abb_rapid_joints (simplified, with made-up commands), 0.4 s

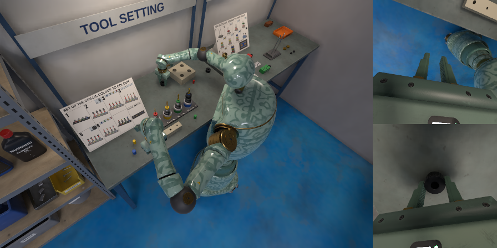R joints 92 32 -101 58 -114 89 -78, 612 -290 22, 1 0 -100, -97 22 -1, 41. L joints 127 79 -98 126 154 -130 70, 353 354 242, 0 0 -100, -43 -90 0, 24. Torso joints 318. Base. Camera 133 690 1069, 14 -54 -83, -94 -34 7
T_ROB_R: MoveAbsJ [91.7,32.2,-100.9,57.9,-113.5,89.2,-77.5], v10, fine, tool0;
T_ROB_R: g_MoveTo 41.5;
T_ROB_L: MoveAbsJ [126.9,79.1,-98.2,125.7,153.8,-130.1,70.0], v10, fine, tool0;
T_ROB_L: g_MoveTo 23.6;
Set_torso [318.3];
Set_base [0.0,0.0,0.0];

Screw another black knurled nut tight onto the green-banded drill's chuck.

T_ROB_R: MoveAbsJ [92.2,32.3,-101.0,58.1,-113.5,89.7,-78.2], v10, fine, tool0;
T_ROB_R: g_MoveTo 31.3;
Set_base [-0.2,-0.2,0.0];
